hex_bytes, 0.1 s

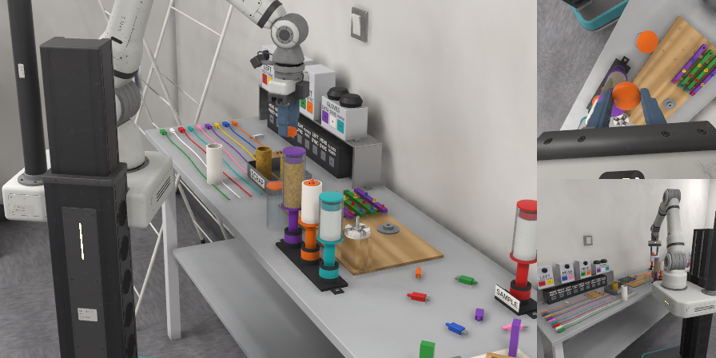R 46 633 1941, 0 100 1, 49 -1 87, 39. Base. Camera 919, 0 36 93, 100 0 0

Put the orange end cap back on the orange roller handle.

70E75E81E800800800C15800800800
